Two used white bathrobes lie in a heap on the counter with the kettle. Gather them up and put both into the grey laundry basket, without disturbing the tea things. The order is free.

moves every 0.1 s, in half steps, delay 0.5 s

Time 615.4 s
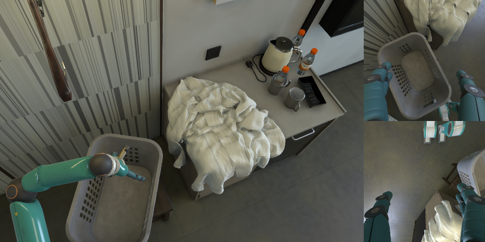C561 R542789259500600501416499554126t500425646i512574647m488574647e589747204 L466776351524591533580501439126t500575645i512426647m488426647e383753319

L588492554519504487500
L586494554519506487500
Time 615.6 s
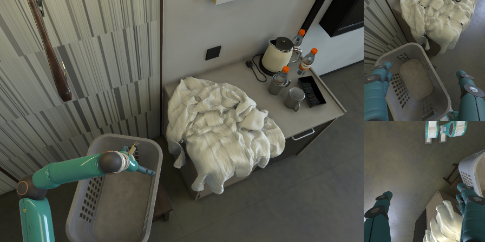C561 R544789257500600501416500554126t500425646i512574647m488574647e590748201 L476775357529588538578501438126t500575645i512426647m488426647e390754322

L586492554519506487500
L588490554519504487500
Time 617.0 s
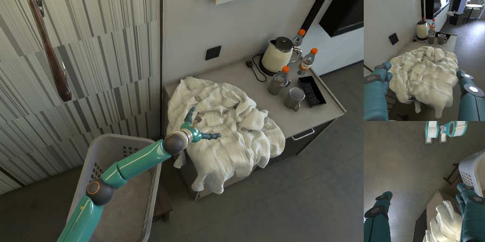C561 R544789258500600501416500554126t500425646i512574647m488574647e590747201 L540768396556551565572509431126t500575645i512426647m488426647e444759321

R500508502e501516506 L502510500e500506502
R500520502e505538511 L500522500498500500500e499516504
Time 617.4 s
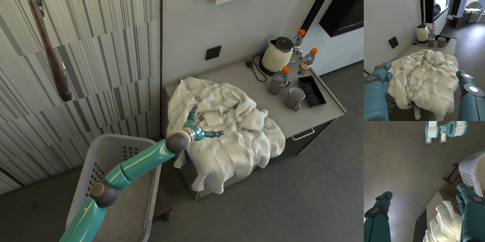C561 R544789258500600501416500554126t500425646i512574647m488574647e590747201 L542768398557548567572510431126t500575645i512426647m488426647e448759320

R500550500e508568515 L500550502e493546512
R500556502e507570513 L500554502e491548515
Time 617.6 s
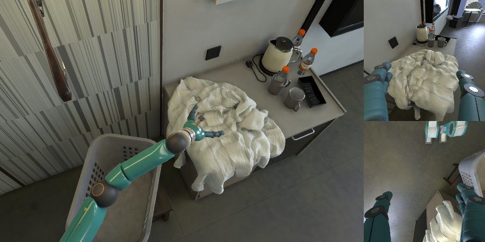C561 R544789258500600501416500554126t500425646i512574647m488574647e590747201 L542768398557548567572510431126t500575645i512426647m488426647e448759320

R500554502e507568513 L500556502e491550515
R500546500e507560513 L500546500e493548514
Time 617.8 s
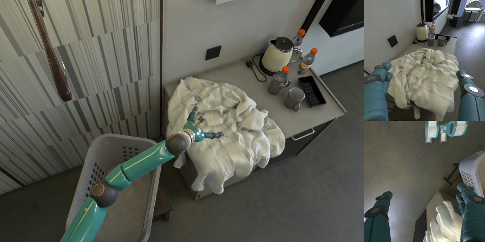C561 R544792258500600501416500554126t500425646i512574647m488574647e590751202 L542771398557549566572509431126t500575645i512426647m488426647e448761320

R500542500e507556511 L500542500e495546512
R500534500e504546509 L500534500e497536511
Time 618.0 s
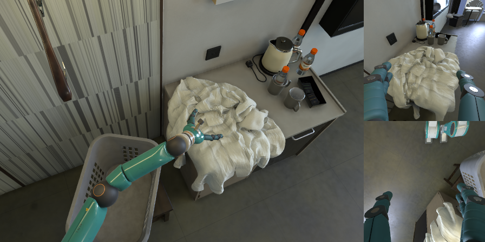C561 R544796258500600500416500554126t500425646i512574647m488574647e591758204 L542776398557549566572509431126t500575645i512426647m488426647e447765321

R500532500e504542509 L500534502e497534511
R500534500e506544509 L500534502e495538512
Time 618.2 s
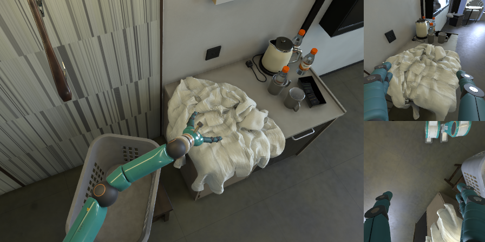C561 R544804258500600500416500554126t500425646i512574647m488574647e592769206 L543784398557549566572509431126t500575645i512426647m488426647e446773323

R500540500e507552511 L500540500e495544514
R500536502e505548511 L500536500e495540514
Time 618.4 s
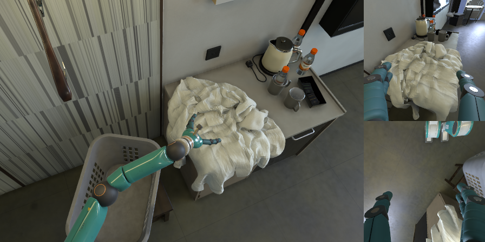C561 R544808258500600500416500554126t500425646i512574647m488574647e593772207 L543788398557549566572509431126t500575645i512426647m488426647e446776324

R500534500e505544511 L500534500e495538514
R500538500e507550513 L500536500e495542514
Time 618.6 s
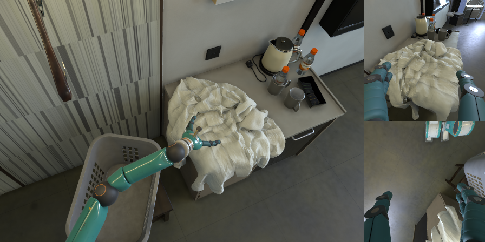C561 R544811258500600500416500554126t500425646i512574647m488574647e593777208 L543791398557549566572509431126t500575645i512426647m488426647e445780325

R500538500e506552515 L500540500e498546515
R500536500e506550515 L500536500e497544513
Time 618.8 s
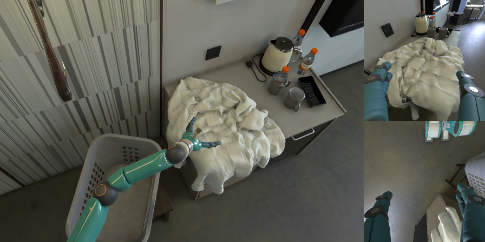C561 R544815258500600500416500554126t500425646i512574647m488574647e594782209 L543796398557549566572509431126t500575645i512426647m488426647e445784326

R500532500e505544513 L500530500e497538513
R500536500e505546513 L502532500e497540513
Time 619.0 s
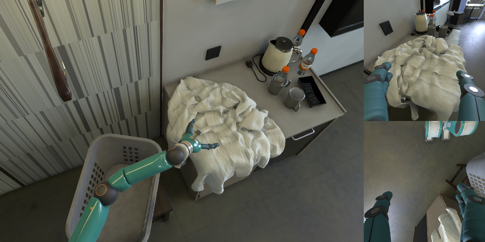C561 R544819258500600500416500554126t500425646i512574647m488574647e594787210 L543799398557549566572509431126t500575645i512426647m488426647e444789328

R500536500e506548515 L500536500e498544515
R500536500e506550517 L498534500e496544516
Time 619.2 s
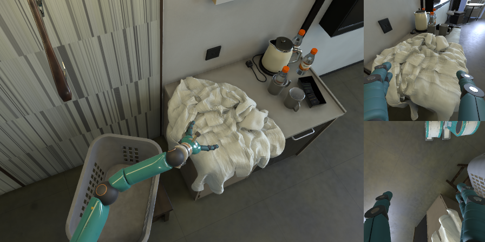C561 R544823258500600500416500554126t500425646i512574647m488574647e595792211 L543804398557549566572509431126t500575645i512426647m488426647e443793329

R500536498e506550517 L498532499e496546516
R500530498e505546519 L500528498e498544515
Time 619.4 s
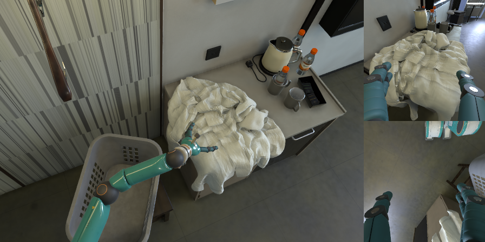C561 R544827258500600500416500554126t500425646i512574647m488574647e596798213 L542808398557549566572509431126t500575645i512426647m488426647e443798331

R500520500e504534516 L500518498e499534511
R498510499502500500500e502516508 L500506498e501516506
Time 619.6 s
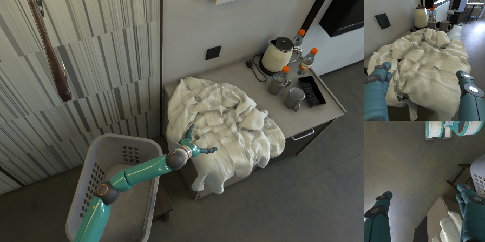C561 R544831258500600500416500554126t500425646i512574647m488574647e596803214 L543812398557549566572509431126t500575645i512426647m488426647e443802332

R498502499 L499496496502500500500e500506502
R500500500500500500500 L500500498e498502500
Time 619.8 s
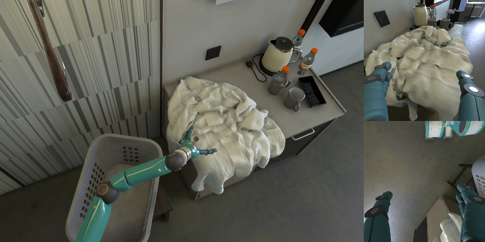C561 R544835258500600500416500554126t500425646i512574647m488574647e597808216 L542815398557549566572509431126t500575645i512426647m488426647e442807334

hold
hold
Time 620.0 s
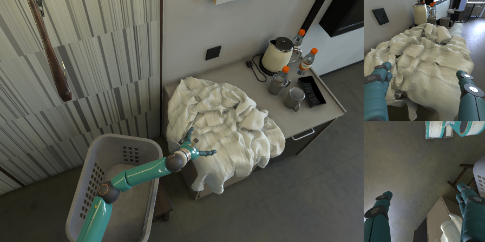C561 R544838258500600500416500554126t500425646i512574647m488574647e597813218 L542818398557549566572509431126t500575645i512426647m488426647e442812335

L502504501
R500502500 L509520510
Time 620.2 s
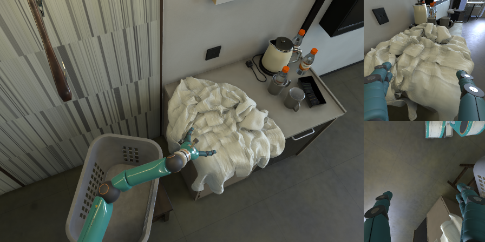C561 R544838258500600501416500554126t500425646i512574647m488574647e598815219 L542818398557549566572509431126t500575645i512426647m488426647e442814336

L520544522500502500500
R500502500 L529564532500502502500
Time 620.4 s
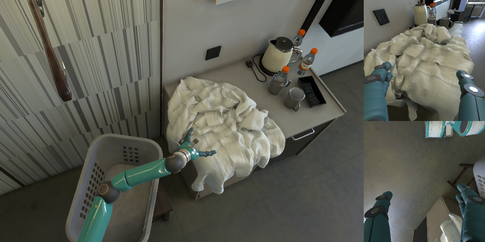C561 R544838258500600501416500554126t500425646i512574647m488574647e598815219 L542818397557548567572509431126t500575645i512426647m488426647e442814336

L534574537
L535580539502502501500
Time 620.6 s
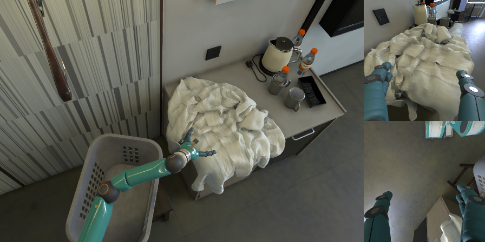C561 R544838258500600501416500554126t500425646i512574647m488574647e598815219 L542818397557548567572509431126t500575645i512426647m488426647e442814336

L534582537
L525572527
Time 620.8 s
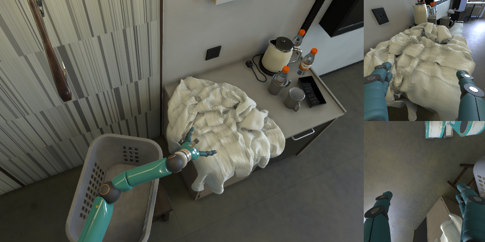C561 R544838258500600501416500554126t500425646i512574647m488574647e598815219 L544820399557548566572509431126t500575645i512426647m488426647e443815336

L517560516
L507546511
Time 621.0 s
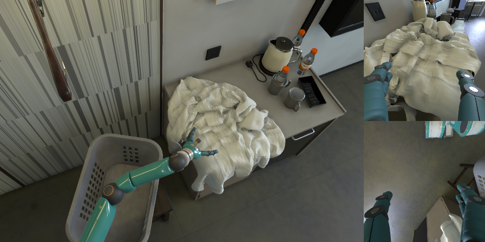C561 R544838258500600501416500554126t500425646i512574647m488574647e598815219 L547827403557549566571510431126t500575645i512426647m488426647e446817335

L503536505
L500524502
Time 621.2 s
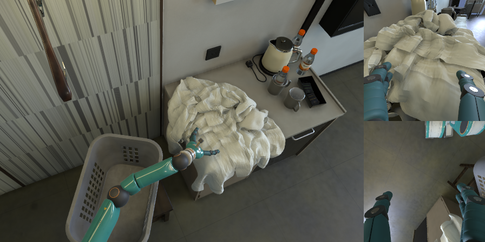C561 R544838258500600501416500554126t500425646i512574647m488574647e598815219 L551836407557549566571511430126t500575645i512426647m488426647e451820333

hold
L499516502499500502500m500502501
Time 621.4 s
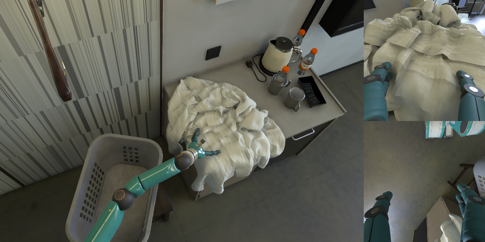C561 R544838258500600501416500554126t500425646i512574647m488574647e598815219 L554844410558548566571511430126t500575645i512426647m488426647e457824331

Lm500503501
hold
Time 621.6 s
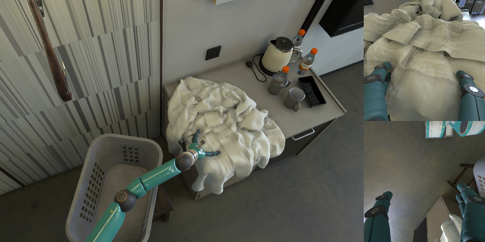C561 R544838258500600501416500554126t500425646i512574647m488574647e598815219 L554847410558548566571511430126t500575645i512426647m488425646e458825330

hold
Lt500496500i500504500m500505501
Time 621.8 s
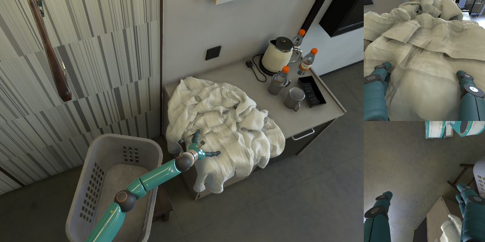C561 R544838257500600501416500554126t500425646i512574647m488574647e598815219 L554847410558547566571511430126t500575645i512426647m488424646e458826330

Lt500499499i500507501m500508501
Lt500482506i500524506m500524507
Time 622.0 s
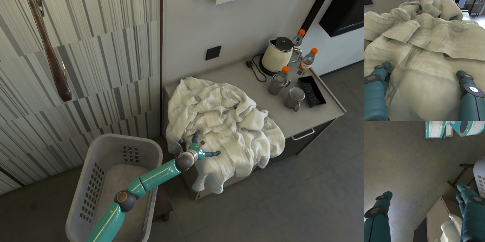C561 R544838258500600501416500554126t500425646i512574647m488574647e598815219 L554847410558547566570511430126t500575645i512426647m488424646e458826330

Lt500469508i500525505m500525506
Lt500469508i500525504m500525505
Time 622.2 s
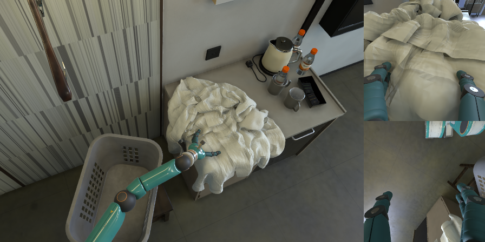C561 R544838258500600501416500554126t500425646i512574647m488574647e598815219 L554847410558547566570511430126t500576645i512426647m488425646e458826330

Lt500468505i500525501m500525503
Lt500467502i500525500m500525502
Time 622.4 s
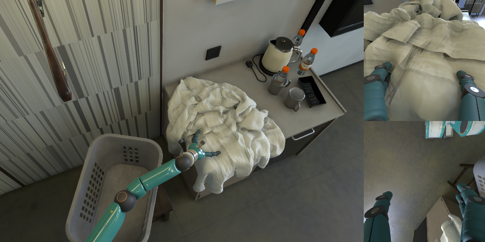C561 R544838258500600501416500554126t500425646i512574647m488574647e598815219 L554847410558547566570510430126t500575645i512428647m488425646e458826330

Lt500466500i500525498m500525501
Lt500465496i500524497m500525500
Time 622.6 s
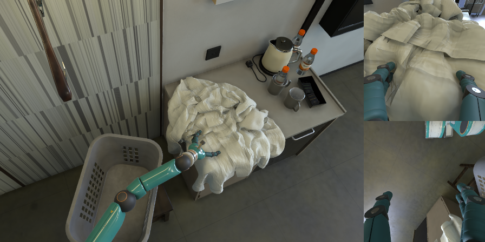C561 R544838258500600501416500554126t500425646i512574647m488574647e598815219 L554847410559547566570510430118t500571646i512438649m488433648e458826330

Lt500468493i500524495m500525499
Lt500471490i500523493m500525498
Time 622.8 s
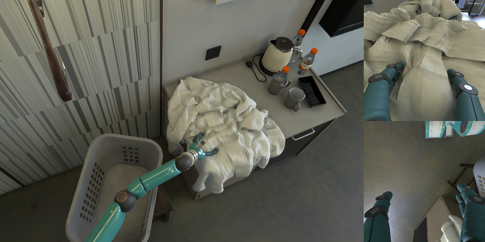C561 R544838258500600501416500554126t500425646i512574647m488574647e598815219 L554847410559547566570510430085t500552652i512454652m488445651e458826330

Lt500475489i500523492m500525497
Lt500478488i500521492m500525497
